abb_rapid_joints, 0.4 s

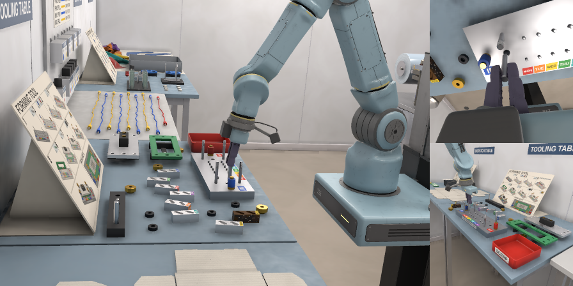R joints -15 22 -8 127 -2 24 -1, 477 60 87, 18 0 -98, -1 -100 0, 8. Torso joints 510. Base. Camera 748 1255 480, -18 -94 -27, -98 17 7
MoveAbsJ [-15.2,22.1,-7.7,127.0,-1.9,24.2,-0.8], vmax, fine, tool0;
g_MoveTo 8.0;
Set_torso [510.1];
Set_base [0.0,0.0,0.0];

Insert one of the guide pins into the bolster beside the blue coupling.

MoveAbsJ [-15.3,22.5,-8.2,126.7,-2.3,23.9,-0.6], vmax, fine, tool0;
g_MoveTo 0.0;
Set_base [0.1,-0.2,0.0];
